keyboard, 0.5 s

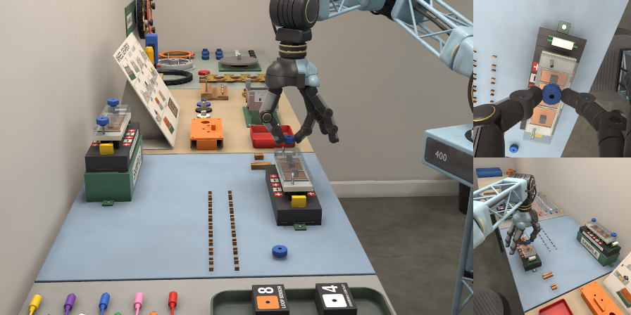R 121 416 1269, 0 100 -1, 97 1 24, 22, tips 0 -24 176, 30 100 175, 0 21 178, -30 95 176. Camera 558, 0 35 94, 100 0 0

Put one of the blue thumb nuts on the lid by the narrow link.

> a6 f12 w21 q3 x15
